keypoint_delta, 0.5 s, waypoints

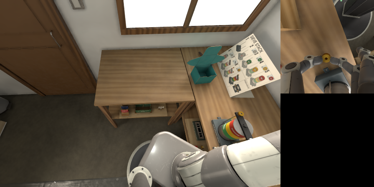R 544 829 -10, 0 100 0, -89 0 45, 20, tips 0 -25 159, 30 98 175, 0 18 160, -30 107 171. Base. Camera 874, 0 88 48, 100 0 0

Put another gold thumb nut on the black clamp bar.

R500476509486500507511500492t500508497i500497501m500488494r500495503 B500500500
